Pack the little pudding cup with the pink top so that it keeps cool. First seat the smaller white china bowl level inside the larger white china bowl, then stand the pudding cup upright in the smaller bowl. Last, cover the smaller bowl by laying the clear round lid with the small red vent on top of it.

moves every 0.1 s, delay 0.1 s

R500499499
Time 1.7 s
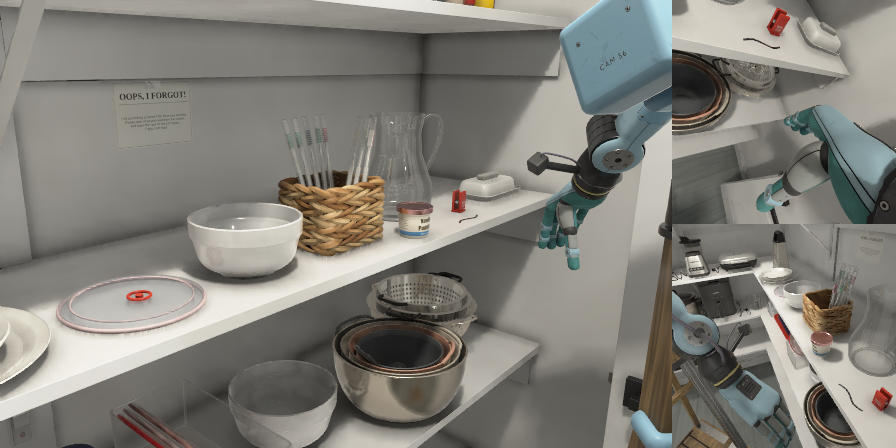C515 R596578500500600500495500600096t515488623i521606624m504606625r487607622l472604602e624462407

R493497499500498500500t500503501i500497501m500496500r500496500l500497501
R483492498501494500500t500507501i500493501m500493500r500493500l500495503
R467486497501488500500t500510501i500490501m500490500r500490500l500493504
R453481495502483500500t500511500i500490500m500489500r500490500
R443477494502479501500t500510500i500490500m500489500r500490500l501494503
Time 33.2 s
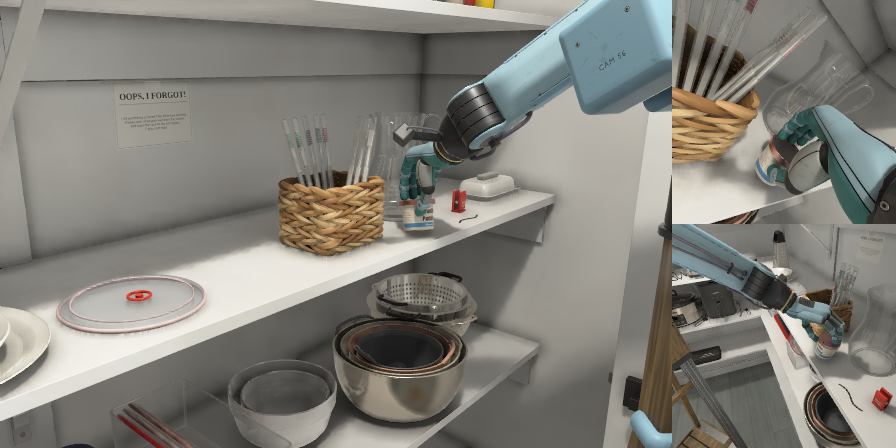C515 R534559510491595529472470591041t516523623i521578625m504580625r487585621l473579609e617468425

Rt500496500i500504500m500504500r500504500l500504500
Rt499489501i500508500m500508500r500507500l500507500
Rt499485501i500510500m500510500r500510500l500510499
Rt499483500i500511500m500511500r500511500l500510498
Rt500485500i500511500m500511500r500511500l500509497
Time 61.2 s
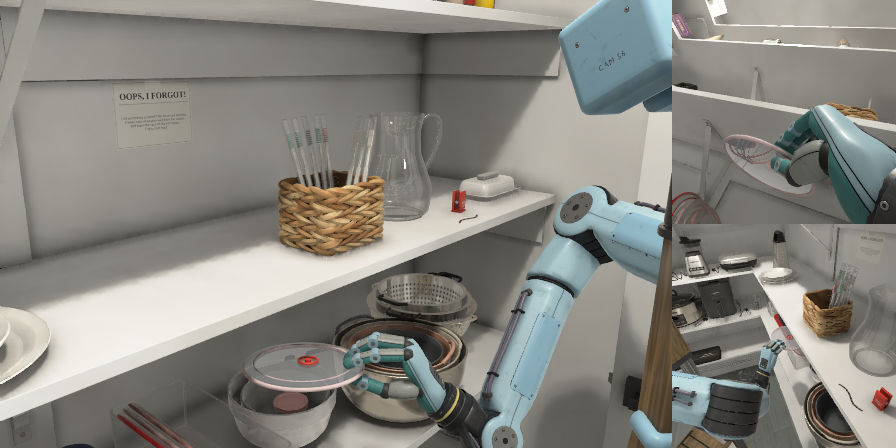C515 R505608450400500509500400500006t515535624i520556625m504555625r487554621l473552609e605564488

R480536560498519492500
R480534558497519490500
R481532556497518489500
R484526547497515490500
R487519536497512492500
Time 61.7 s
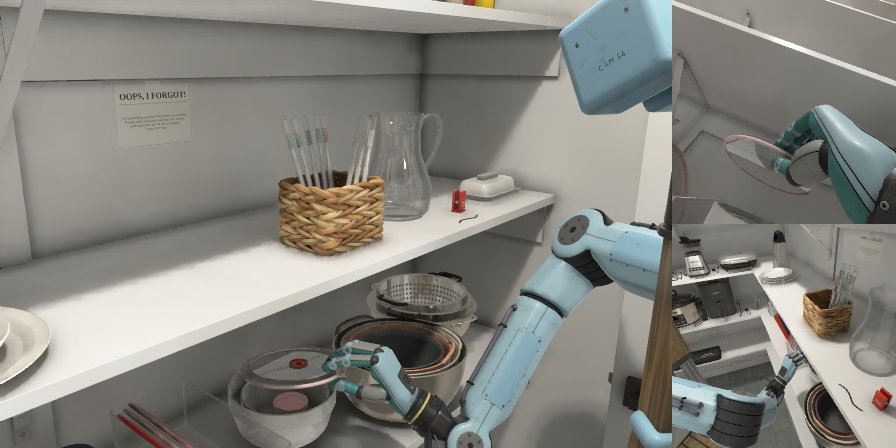C515 R497623475406511533490401504006t515535624i520556625m504555625r487554621l473552609e605573487

R492511521
hold
R499501502499502499500
hold
hold
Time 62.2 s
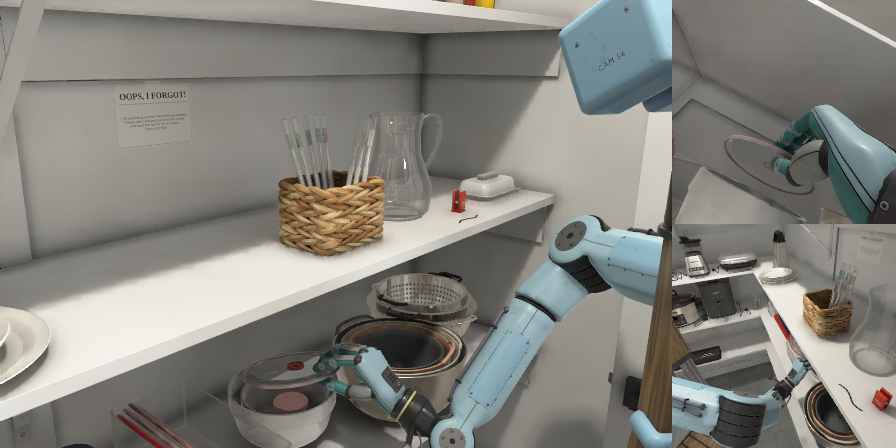C515 R494628485411518542484402508006t515535624i520556625m504555625r487554621l473552609e604575487

hold
R495502503500500497500
R491505507499499496500
R488509509499499495500
R490512508498499496500
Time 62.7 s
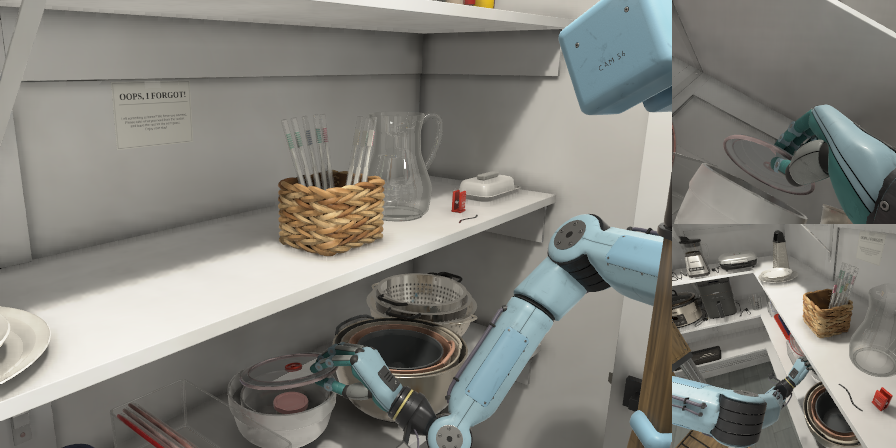C515 R492629486412521542481402509006t515535624i520556625m504555625r487554621l473552609e603574487

R493512505
R497511503
R499507501
hold
hold
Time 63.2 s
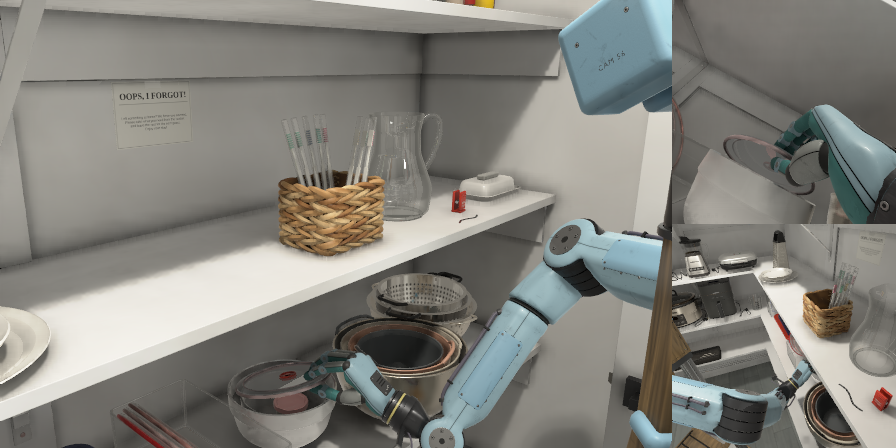C515 R490634488412525541478403511006t515535624i520556625m504555625r487554621l473552609e601576486

hold
R500498499t498513495i500489496m501495497l499500500
R500497500500500499500t499505499i500496499m500498499l499500500
R499497500498500495500t500499500i500501500m500501500l501500500
R498497501496500490500r500501500l500501500
R497497500493500484500i500501500m500501500r500502500l501501500
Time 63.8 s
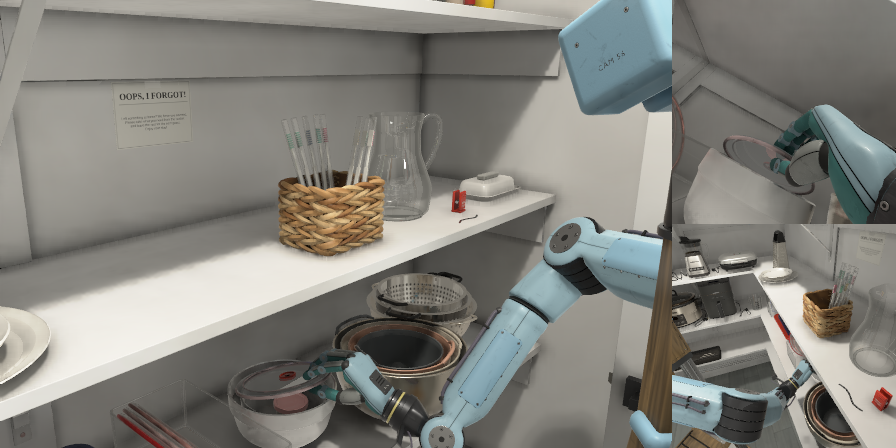C515 R490634489413527541476404511009t515533624i521557626m504556625r487554621l473552609e601576486

R496497500491500480500t500500499i500501500m500501500r500502500l500502500
R496497500489500477500t500498500i500503500m500503500r500504500l500504500
R496498500489500476500t500494500i500507500m500509500r500508500l500505500
R496498500489500476500t500490500i500510500m500512500r500510501l500512500
R497498499489500477500t500490500i500511500m500512500r500511501l500517500
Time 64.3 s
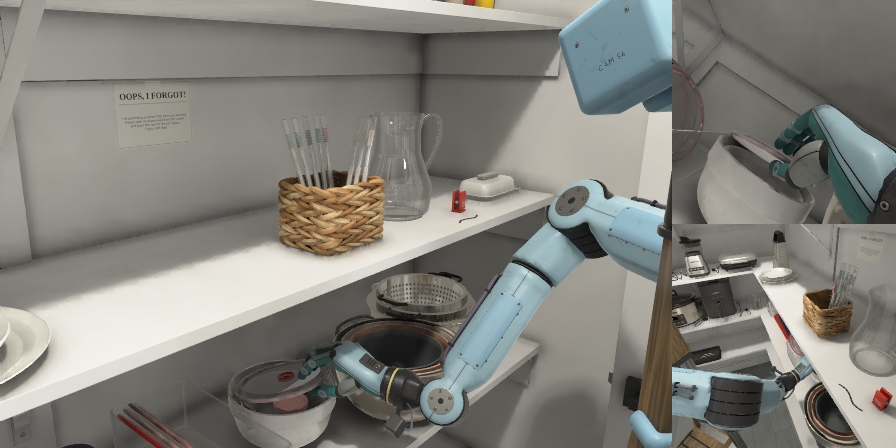C515 R488635489424555536451416523019t515528624i521562626m504562625r487561621l473557609e602560487

R498498498490500480500t500491500i500510500m500510500r500512501l500512501
R500498497492501483500l500511500
R502498496495500489500
R505498494
R508498494499500497500
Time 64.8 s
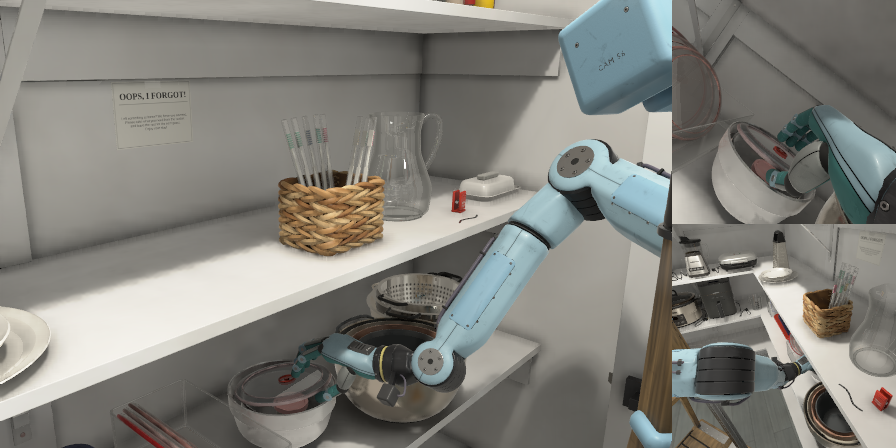C515 R489635488440574529433433532042t515518624i521574626m504574625r487575622l473576610e599544484

R509498493e506496501
R511498491
R512499490
R515496488t500501500
R518494486t500502500
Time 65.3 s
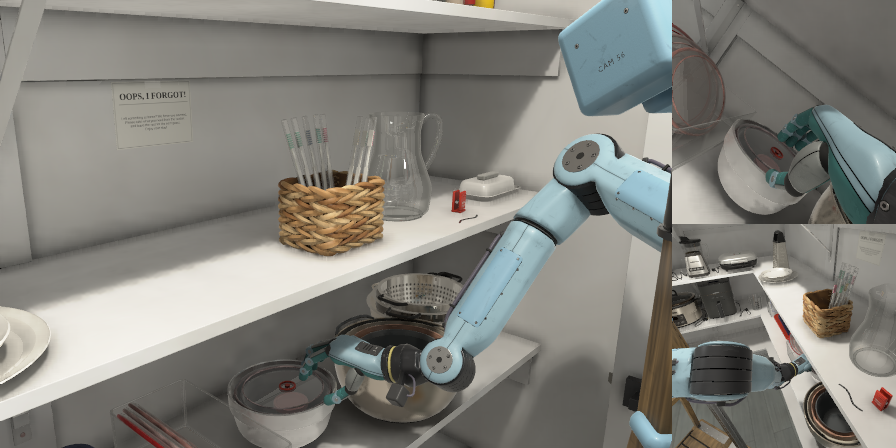C515 R492635485441576528432435532042t515517624i521574626m504574625r487575622l473577609e601541484

R524487486499500497500
R529481487497500495500
R531475490496500491500
R530474494495500489500
R525476498495500489500
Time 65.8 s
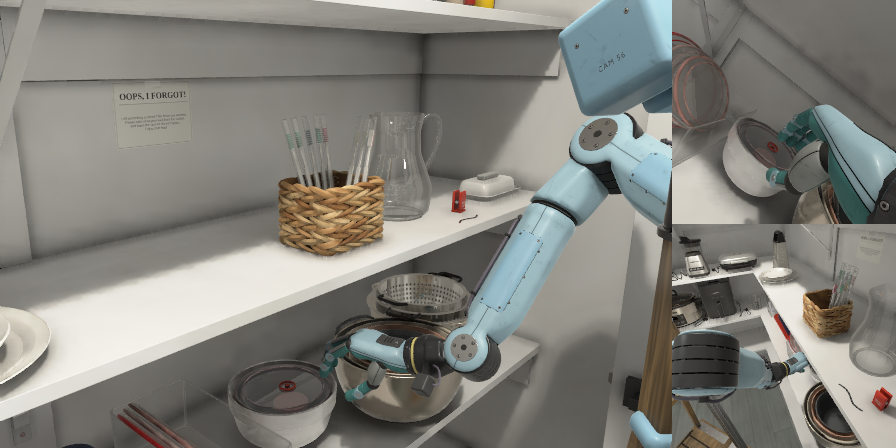C515 R502629481445580526428439534040t515519624i521574626m504574625r487575622l473577609e606533483

R518481499496500491500
R511488499
R506493499
R502497499499500499500
R501498499
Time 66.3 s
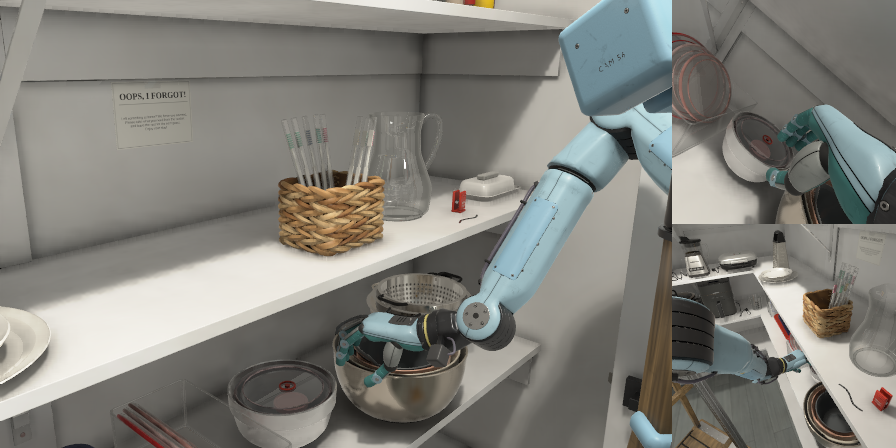C515 R509624480453585523423448536040t515519624i521574626m504574625r487575622l473577609e610518478

hold
hold
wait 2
R499499500
hold
hold
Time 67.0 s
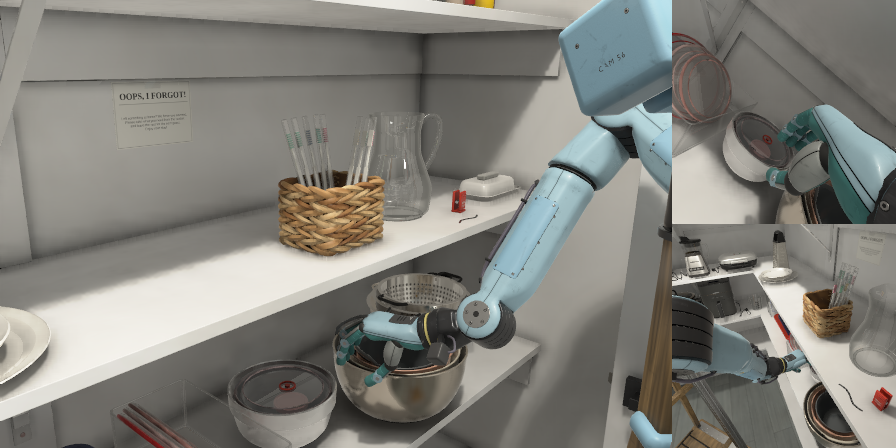C515 R509623480453586522423448537040t515519624i521574626m504574625r487575622l473577609e611518477

hold
hold
hold
hold
hold
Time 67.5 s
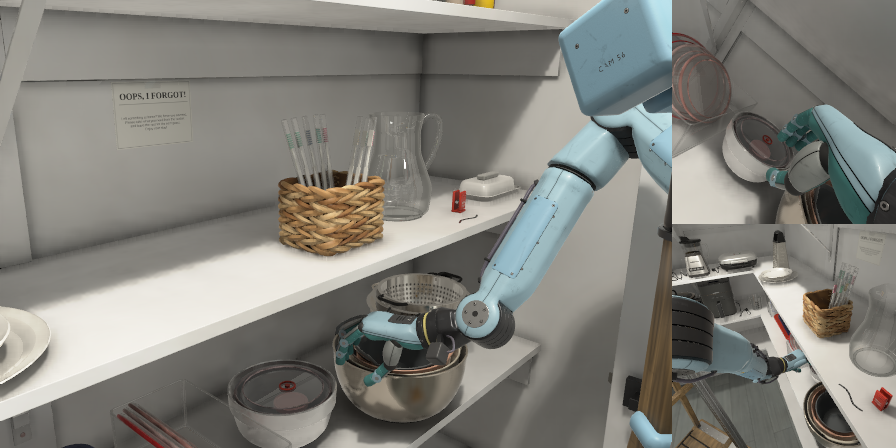C515 R508623481453586522423448537040t515519624i521574626m504574625r487575622l473577609e610518477

hold
hold
hold
hold
hold
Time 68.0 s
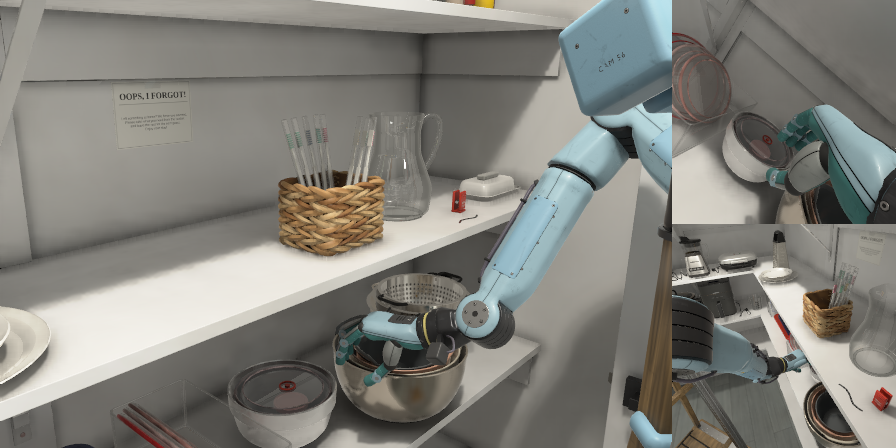C515 R508623481453586522423448537040t515519624i521574626m504574625r487575622l473577609e610518477

done
